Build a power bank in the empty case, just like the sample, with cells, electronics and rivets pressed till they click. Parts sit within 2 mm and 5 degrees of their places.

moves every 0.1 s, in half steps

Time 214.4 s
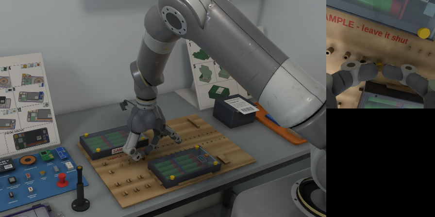C528 R498671497502600502569497572004t500484658i530623658m500512660r470623658e515537424

Ri500492506m500495498r500492506
Rt500504498i500494504m500494497r500495504
Ri500493505m500493497r500494505
R500498500t500505497r500492505
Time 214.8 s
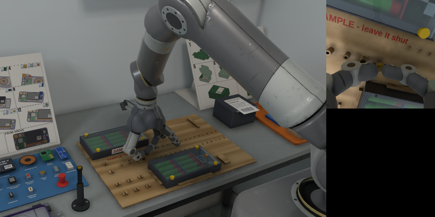C528 R498671497502600502569497572004t500484658i530615665m500512660r470616664e515537424

R500486500i500493505m500492496r500494504
R503470496500498500500t500506497i500493505m500491495
R515456485500486500500i500492505m500490495r500494503
R527452471500476500500t500507496i500492505m500489494r500493504
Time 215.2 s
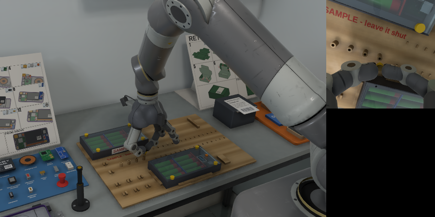C528 R499665496502600502566497575004t500484658i530606671m500512660r470609669e518532422

R534468463500470500500t500508496i500494503m500488494r500492505
R531492462500470500500i500494503r500492504
R522506474499480498500
R513508486499490498500i500495502
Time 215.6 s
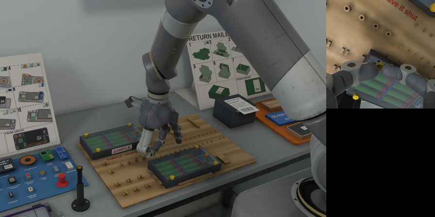C528 R505662489501600503550497587004t500484659i530599674m500511660r470598675e525524419

R506508494t500508495r500497502
R502506499500498500500
hold
hold
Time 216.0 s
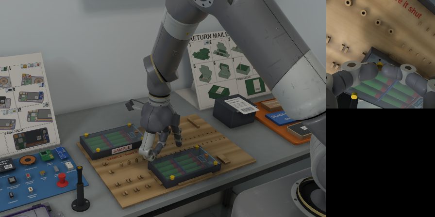C528 R506663488501600503548497588004t500484659i530595676m500511660r470596676e525524419

R500500500
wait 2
R501502502497500502500
R501504502492500502500
R501506502492500502500
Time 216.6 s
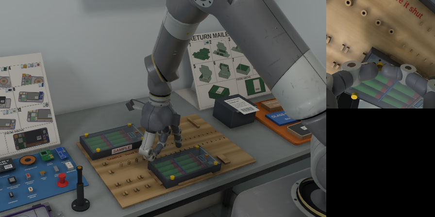C528 R506663488500600500548500588004t500484659i530595676m500511660r470595677e525524421

R501508502
R500506500
R500506500
R500508500
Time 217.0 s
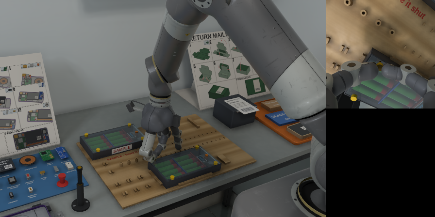C528 R506665488500600499548501588004t500484659i530595676m500511660r470595677e525525423

R500508500
R500508500
R500506500
R500504500
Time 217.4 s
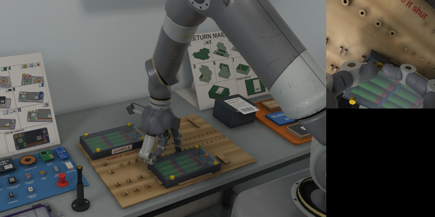C528 R506667488500600499548501588004t500484659i530595676m500511660r470595677e525526424

hold
hold
hold
R500504500t500513492i500503499m500481488r500503498
R500510500t500519487m500472479
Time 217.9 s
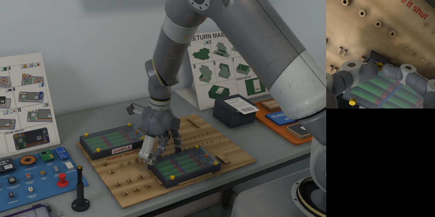C528 R506667488500600499548501588004t500484658i530597675m500512660r470596676e524526424

R500514500i500501500m500471478r500501499
R500520500t500520486m500470478
R502524499i500497501r500498501
R502528499m500469478r500498501
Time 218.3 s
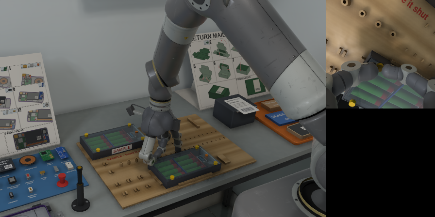C528 R506668488499600499548501588004t500484658i530597675m500512660r470597675e524526424

hold
hold
R502514499t500516491m500476485
R502504499t500506497m500491496
R502500499t500499500m500501500r500501500
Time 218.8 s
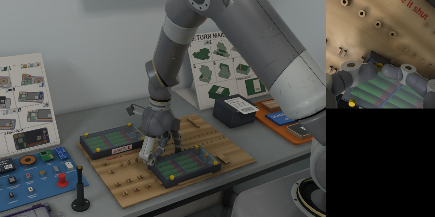C528 R506668488499600499548501588004t500484658i530595676m500511659r470595676e524526424

R502496499t500498500m500502500
R502484499t500496500m500504500
R502464499t500493500i500506497m500507500r500505497
R506438494t500486500i500517491m500515500r500515491
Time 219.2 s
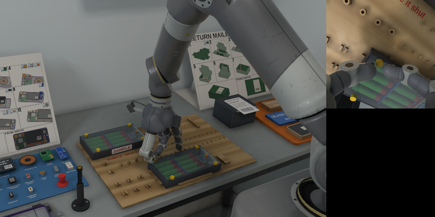C528 R506664488500600499548501588011t500481658i530596675m500515660r470597676e526524422

R511418487t500481503i500520488m500522504r500517490
R521410479t500480509i500519488m500522510r500516490
R528410473502500499500t500486508i500514490r500514489e553448447
R539418462i500510493m500507505r500511491
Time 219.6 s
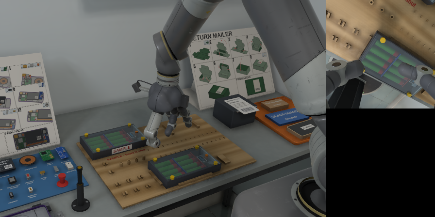C528 R510644484499600500548500588054t500461664i530619662m500538668r470616664e537512412

R544430452
R549450452i500502498
R545470457i500502498
R531486469r500501499
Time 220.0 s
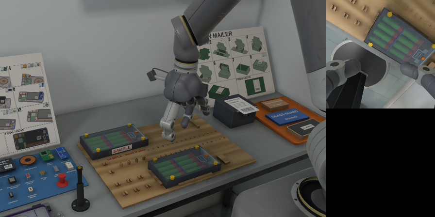C528 R520633474499600500548500588059t500458667i530622660m500540669r470624658e554502403

R517496481t500500499i500504496
R510500490
R504500495
hold
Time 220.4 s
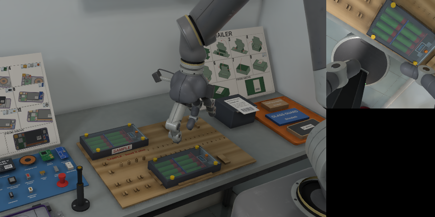C528 R523632471500600500548500588059t500458666i530622659m500540669r470624657e558501402

Ri500504496
R500500500
hold
Rt500499501
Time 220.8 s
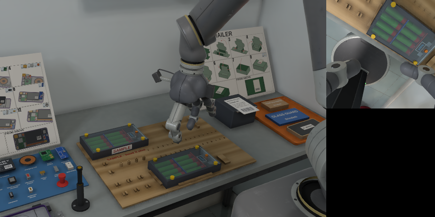C528 R523632471500600500548500588059t500458666i530622659m500540669r470624657e557501402

hold
hold
hold
hold
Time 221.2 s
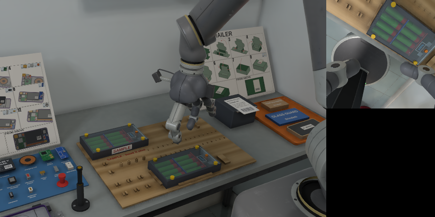C528 R523632471500600500548500588060t500457667i530622659m500540669r470624657e557501402

done
